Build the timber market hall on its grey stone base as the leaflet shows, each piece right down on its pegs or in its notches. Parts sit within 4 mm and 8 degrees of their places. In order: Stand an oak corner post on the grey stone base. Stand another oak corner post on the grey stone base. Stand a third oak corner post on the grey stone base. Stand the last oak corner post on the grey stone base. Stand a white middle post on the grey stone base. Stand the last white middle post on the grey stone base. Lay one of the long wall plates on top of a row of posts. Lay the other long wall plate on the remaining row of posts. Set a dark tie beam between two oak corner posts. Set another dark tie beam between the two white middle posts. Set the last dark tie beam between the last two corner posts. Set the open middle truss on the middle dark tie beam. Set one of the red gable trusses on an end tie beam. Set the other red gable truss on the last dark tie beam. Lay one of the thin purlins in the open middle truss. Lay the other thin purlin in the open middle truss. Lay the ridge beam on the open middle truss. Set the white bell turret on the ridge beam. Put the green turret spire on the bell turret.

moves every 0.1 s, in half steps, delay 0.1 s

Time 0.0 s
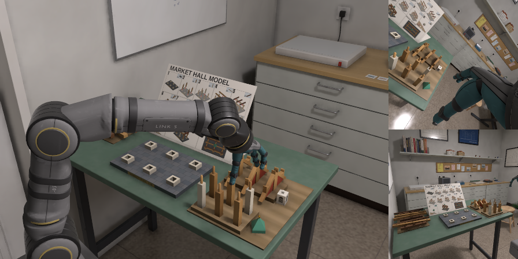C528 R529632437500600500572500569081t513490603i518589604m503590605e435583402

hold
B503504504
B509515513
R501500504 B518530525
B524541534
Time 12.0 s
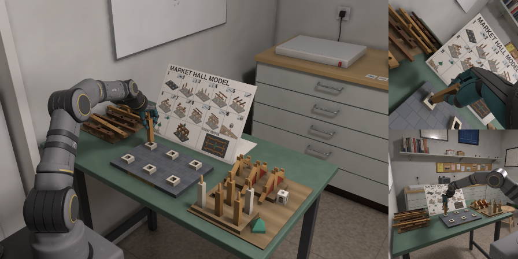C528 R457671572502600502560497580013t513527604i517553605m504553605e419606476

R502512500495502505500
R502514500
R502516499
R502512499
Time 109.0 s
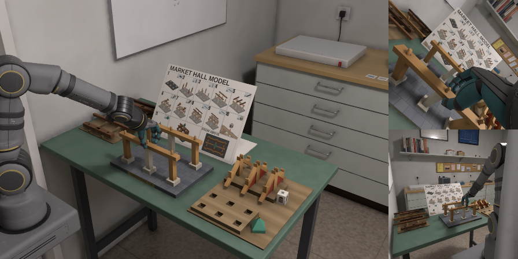C528 R462664530502600508562492578029t513519605i517560606m503560605e387583471

R475432556
R462446585498498501500
R451468609
R444488624496498501500
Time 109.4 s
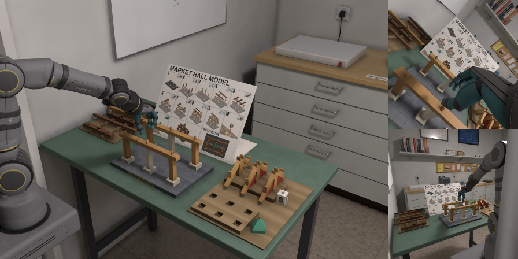C528 R458654539502600508562493579029t513519605i517560606m503560605e383582470

R440504631496500501500
R439510635
R438516637498500501500
R439516635498500501500
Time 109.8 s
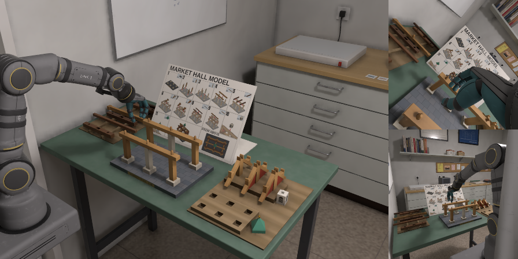C528 R448655559501600505561495579029t513519605i517560606m503560605e387583476

R439518635498500501500e532530576
R437518635498500501500
R437518635
R441518627498500500500
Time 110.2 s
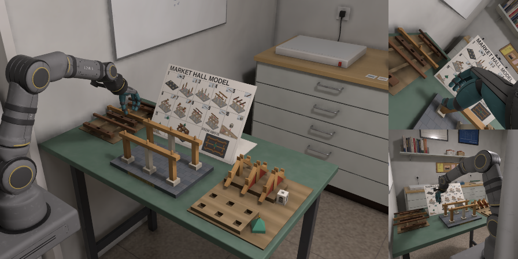C528 R438657580500600503561498579029t513519605i517560606m503560605e392588487

R446516616498498500500
R455514596
R467510572
R477506548
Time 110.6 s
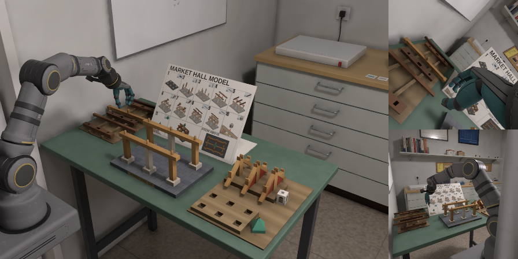C528 R430660598500600501560499580029t513519605i517560606m503560605e394595501

hold
hold
hold
hold
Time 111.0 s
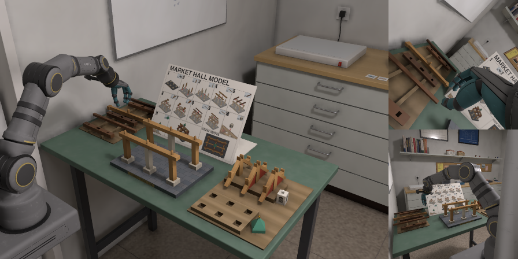C528 R428661603500600502560499580029t513519605i517560606m503560605e393599505

B501500500
B508501500
B521503500
B537506501
B549508501
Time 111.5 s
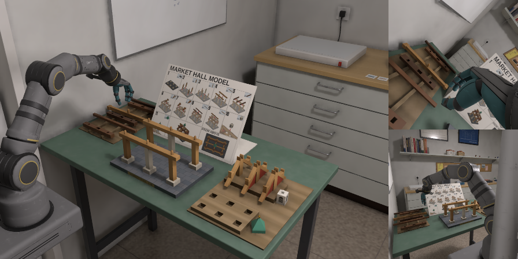C528 R430660607500600502560498580029t513519605i517560606m503560605e395598509

B557509501
B561509501
B559508501
B552508501
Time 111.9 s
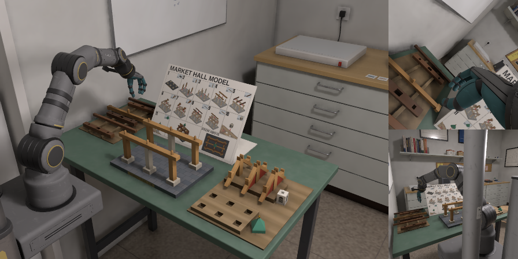C528 R442661628500600502560498580029t513519605i517560606m503560605e406598528

B541506500
B527504500
hold
hold
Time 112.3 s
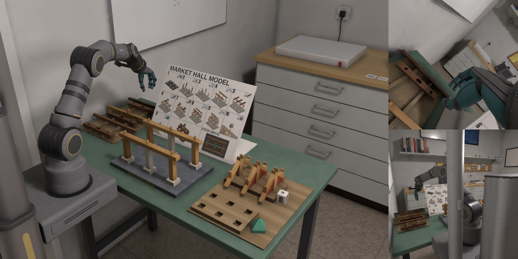C528 R450661642500600501560499580029t513519605i517560606m503560605e415598543

hold
hold
hold
hold
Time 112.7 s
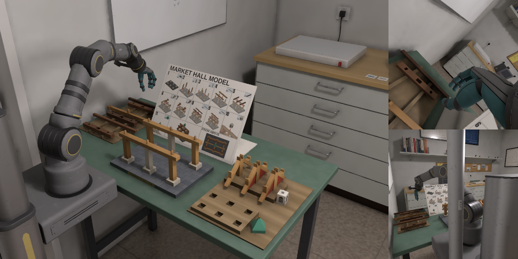C528 R449661641500600502560498580029t513519605i517560606m503560605e415598544

R500500500t500501500i500499500
R498508508m500499500
R494520517
R486538531t500501500
R478556544
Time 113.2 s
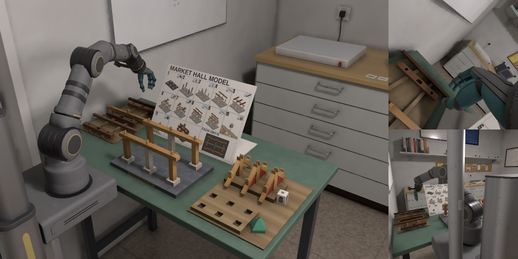C528 R449662643500600502560499580027t513519605i517559606m503559605e415599545

R471574559498500500500
R466586568
R467588566498500501500
R471582559
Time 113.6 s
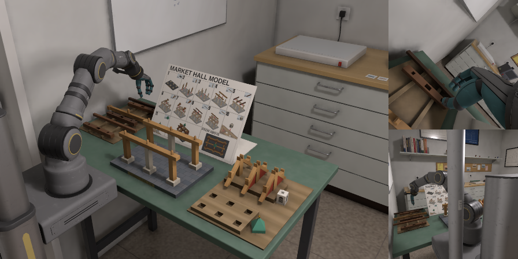C528 R444674652500600500560500580026t513520605i517559606m503559605e414607553

R479566540
R487550526
R495530513
hold
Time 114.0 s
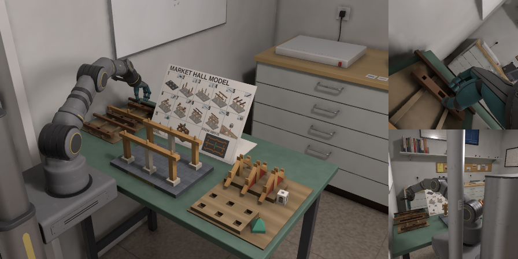C528 R441683658499600500560501580026t513520605i517559606m503559605e413619560

hold
hold
hold
R500516498
R502530499500500498500
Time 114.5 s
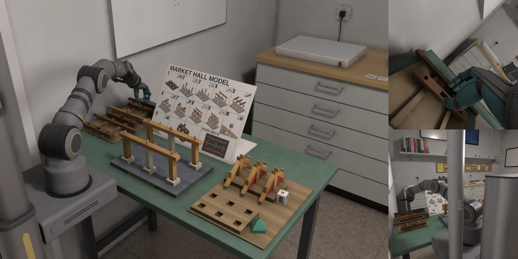C528 R441685659500600500560500580026t513520605i517559606m503559605e413620561

R502538499
R502532500
R500520498500500500500
R500512498
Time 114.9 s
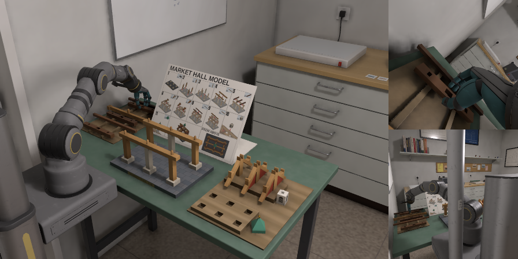C528 R441691659500600500560500580026t513520605i517559606m503559605e413622562

R500506498
hold
hold
hold
R502500499t500505500i500493500m500495500
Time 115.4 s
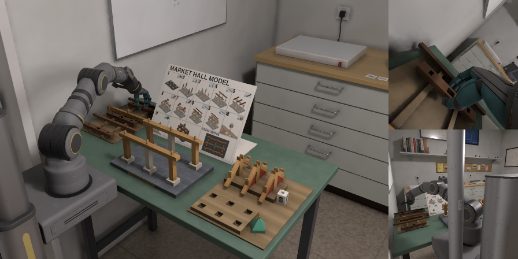C528 R441692659500600500560500580026t513520605i517559606m503559605e413623562

hold
R502502500t500505500i500493500m500495500
Rt500504500i500495500m500495500
Rt500499500i500498499m500495500
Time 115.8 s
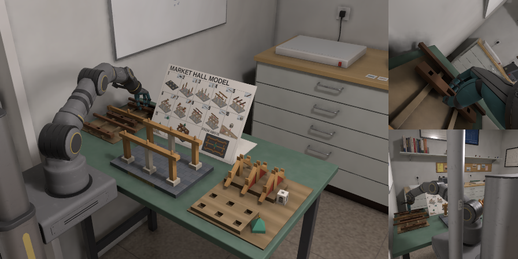C528 R441692659500600500560500580018t513523605i517553606m503554605e413623562

R500500498t500503499i500496499m500499500
Rt501509498i500493498m500499499
R500496498t501515496i500491497m500498498
R502484499t501516495i500490496m500497498
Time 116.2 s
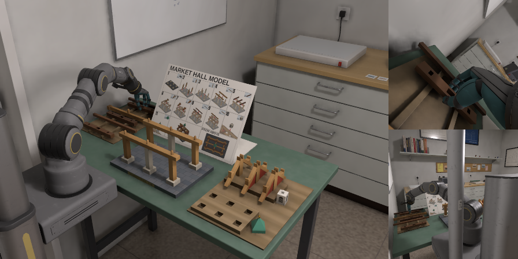C528 R441692659500600500560500580016t513523605i518552606m503553605e413623562

R502466499t501516495i499489496m500496498
R502436499
R500410498
R497382495
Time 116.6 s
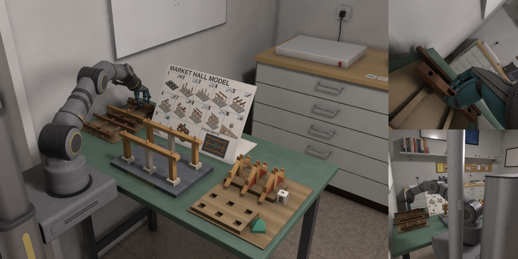C528 R441688659500600500560500580015t512525604i518552606m503553605e413621562

R495364488
R487362472500504500500
R477376451498510500500
R465408427498520500500
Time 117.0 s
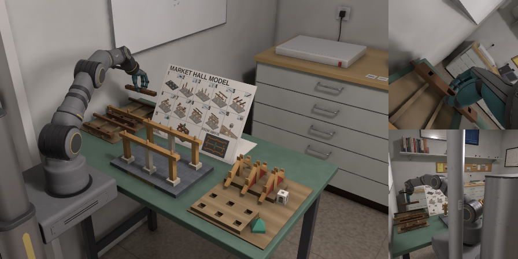C528 R440667657500600501561499580015t512525604i517552606m503553605e412614558

R462440406498530500500
R474466382500540502500
R494482362500548502500
R519492352500552502500
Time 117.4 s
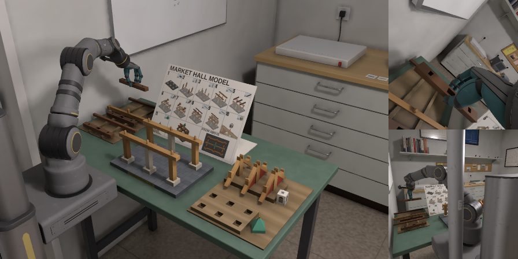C528 R434657643500600500572499569015t512525604i517552606m503553605e406599548

R538496351498554500500
R552496352498554500500
R562496355498554500500
R570496357498554501500
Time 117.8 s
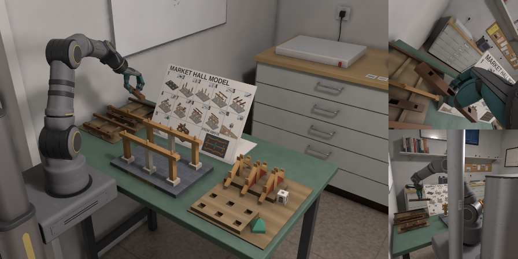C528 R439656620500600500589499546015t512525604i517552606m503553605e402589533

R573498360498554501500
R577498361498554501500
R578498363498554500500
R580498364498554500500
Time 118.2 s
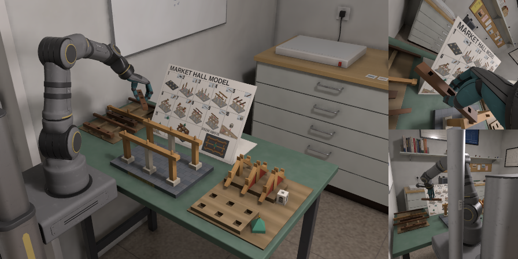C528 R449655601500600500597500523015t512525604i517552606m503553605e402584521

R578498363500554500500t503515496
R580498364500554500500
R578496363498554500500
R578496365498554500500
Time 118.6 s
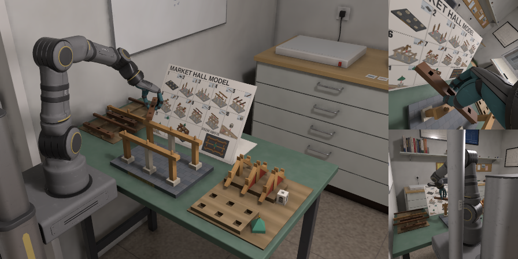C528 R462655577500600501600500491015t513525605i517552606m503553605e402582512

R578496365498554500500
R578496365498554500500
R578496365498552500500
R578496365500550500500
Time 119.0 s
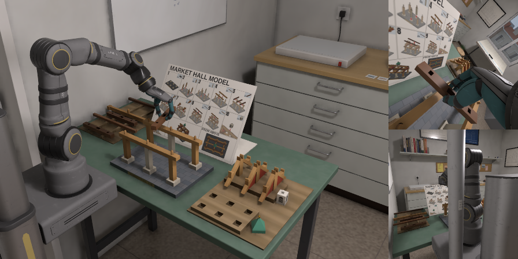C528 R474654556500600500593500462015t513525605i517552606m503553605e402582506

R575496366500548500500
R571500376500538500500
R563502390498528500500
R547510419498516500500
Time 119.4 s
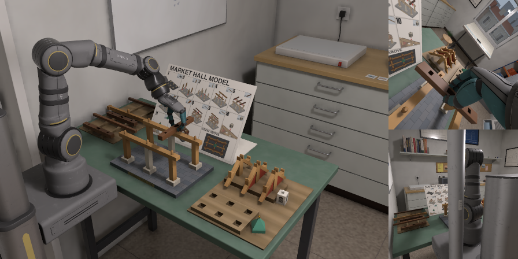C528 R486654536500600501581501441015t513525605i517552606m503553605e403582505

R530514446
R518514470
R510510484
hold
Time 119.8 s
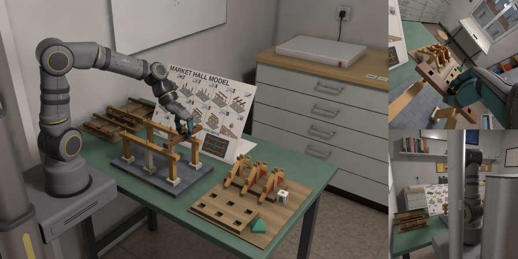C528 R491656527500600500578500437015t513525605i517552606m503553605e404582506

hold
hold
Rt501515496
hold
R500500500
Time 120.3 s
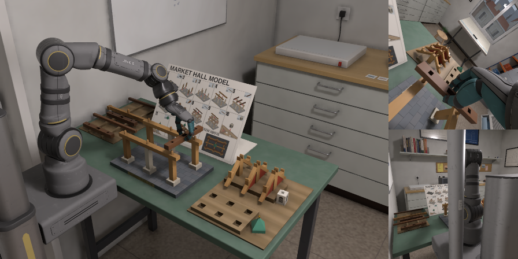C528 R491656526500600500578500437015t513525605i517552606m503553605e405582506

hold
hold
R500506500502502499500
R499512498505502497500
R499516498
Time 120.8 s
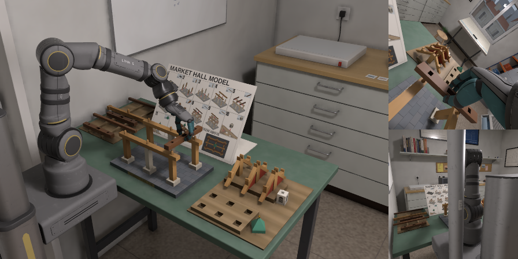C528 R491656526500600500578500437015t513525605i517552606m503553605e404582506

R500518498
R502518500
R502518500
hold
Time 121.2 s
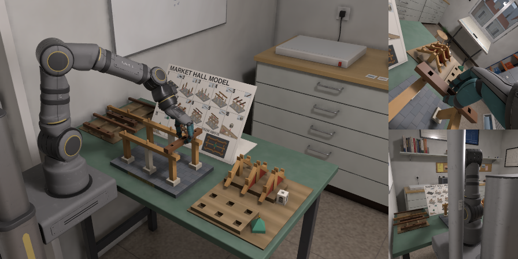C528 R491659526501600502577500436015t513525605i517552606m503553605e405582506

hold
hold
hold
hold
hold
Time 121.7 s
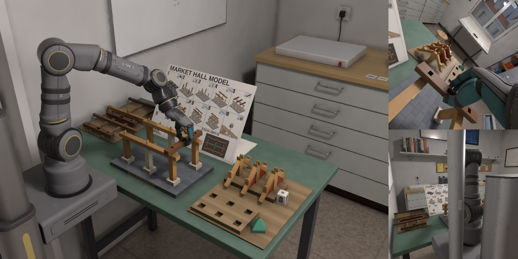C528 R491661526501600502577500436015t513525605i517552606m503553605e405582506

hold
R501502502
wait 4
R500506500
R500512500502502500500
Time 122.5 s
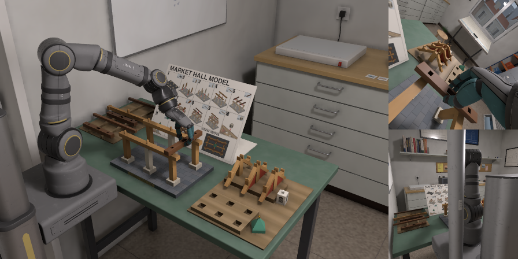C528 R491661526501600502577500436015t513525605i517552606m503553605e405582507

R500514500
R502512500
R502508500500500500500
hold
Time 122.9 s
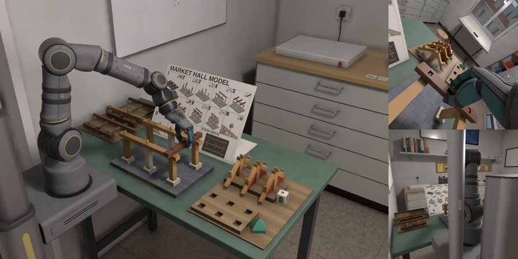C528 R491663526501600503577501436015t513525605i517552606m503553605e406582507

hold
Rt501512497i500492498m500497500
Rt500504499i500497499m500499500
Rt500499500i500501500m500501500
Rt500499500i500501500
R502500500t500498500i500502500m500502500
Rt500498500i500502500m500503500
Rt500495500i500507500m500506500
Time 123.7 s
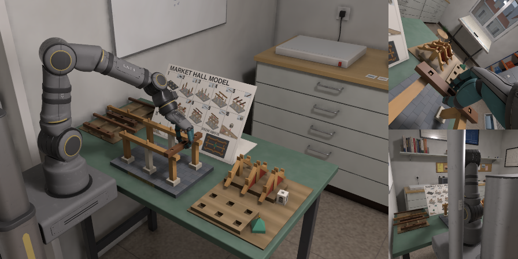C528 R491663526501600502577501436019t512522605i517554606m503554605e406582508

Rt500496500i500506500m500504500
Rt500498499
Ri500501499
hold
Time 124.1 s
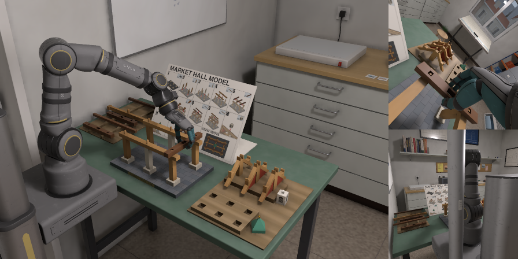C528 R491663526501600502577501436028t512519605i517560606m503559605e406582508

hold
R500498500
R500488500
R500478502
R493464511500498500500
R485458525500496500500
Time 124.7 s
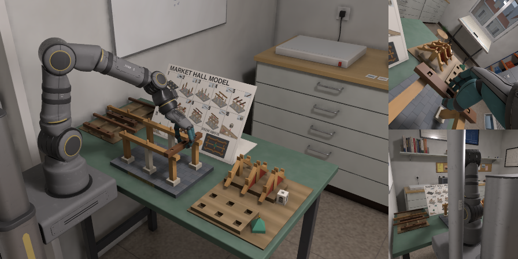C528 R491662526501600502577501436028t512519604i517560605m503559605e405582507

R466464551500488500500
R452474576500480498500
R439488594499468496500
R435496601499458496500
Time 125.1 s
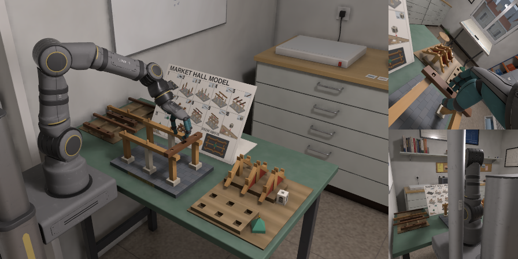C528 R487656532501600503580500440028t512519604i517560605m503559605e403582504

R433502603499452496500
R433504603499450496500
R432504604501450494500
R432504604501450494500
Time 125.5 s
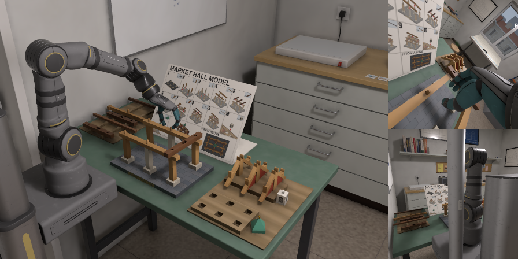C528 R478656546504600502590498457028t512519604i517560605m503559605e400582501

R432502604501450494500
R433502603501450496500
R433502603499448496500
R432504604499448496500
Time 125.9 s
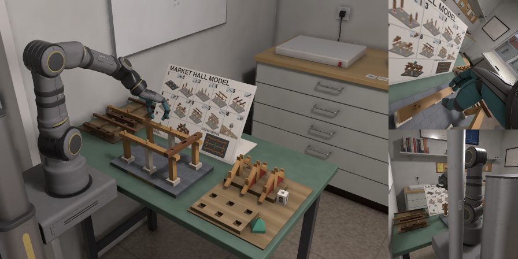C528 R466656564507600504599494486028t512519604i517560605m503559605e399582501

R432504604500448494500
R433504603501450494500
R433504603501450494500
R433502603501450496500
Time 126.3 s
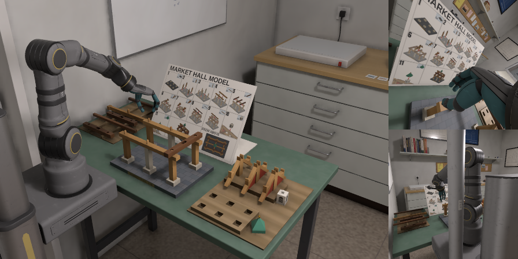C528 R455657581508600505599491514028t512519604i517560605m503559605e399582505

R430504604501448496500
R433502603501448496500
R433506603501448494500
R433508601501450494500
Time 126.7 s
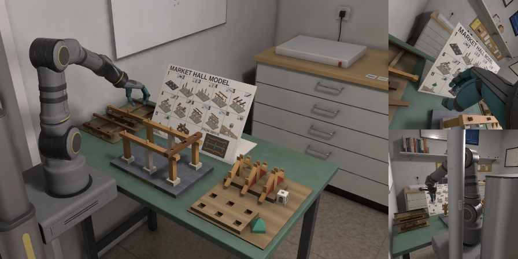C528 R444658597509599508591488540028t512519604i517560605m503559605e400582511

R433514603501450494500
R433522601501450496500
R435536601501452496500
R436552599501458496500
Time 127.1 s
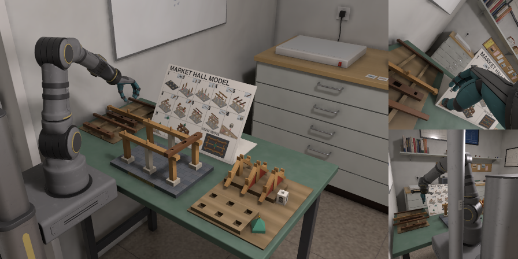C528 R435659611510599510578486560028t512519604i517560605m503559605e400584519

R442578590501470496500
R452600574500482498500
R468610552
R482608529e475542572
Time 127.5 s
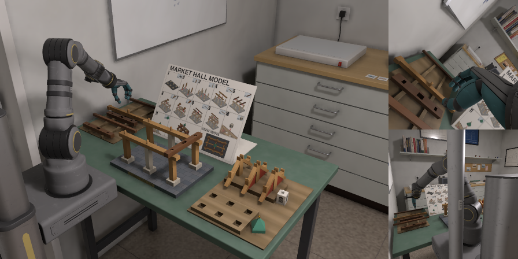C528 R424670628510599512563485576028t512519604i517560605m503559605e400588532

R495590511
R499566504
R502540500
hold
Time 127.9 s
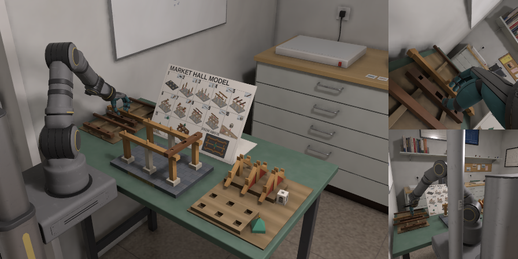C528 R421684632510599512561485577028t512519604i517560605m503559605e397594542

hold
hold
hold
hold
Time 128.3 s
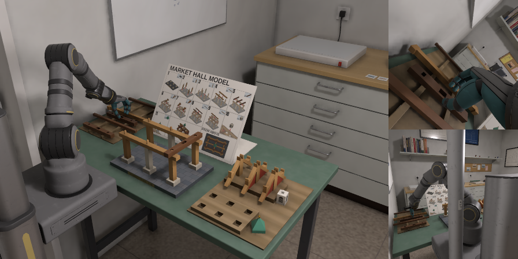C528 R422688632510599512562484577028t512519604i517560605m503559605e396595544

hold
R502498499
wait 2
R503514497i500501500
R503528497t501504500i500498500m501499500
R501534496500498500500t500501500i500499500
R500530498t500502500m500499500
R500520498t501506499i500496499m500497499
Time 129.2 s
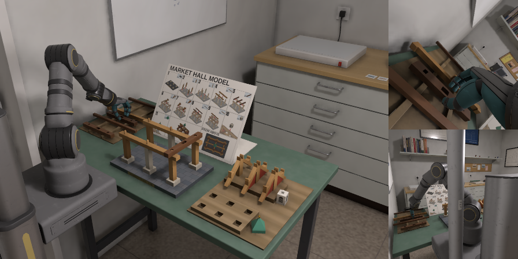C528 R422691631510599512561484577025t513521604i517559605m504558605e395597545

R502512499t500499500i500501500m499500500
R502506499t500504500i500498500m500499500
Rt500498501i500501501m500501501
Rt500502500i500499500m500499500
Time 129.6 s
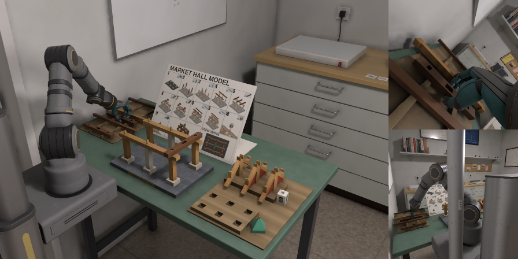C528 R422693631510599512561484578023t513522604i517558605m503557605e395598546

Rt500498500m500501500
Rm500501500
Rm500501500
Rt500502500m500497500
R502502500t500504500i500497500m500495500
R502502500500502500500
Rt500503500m500495500
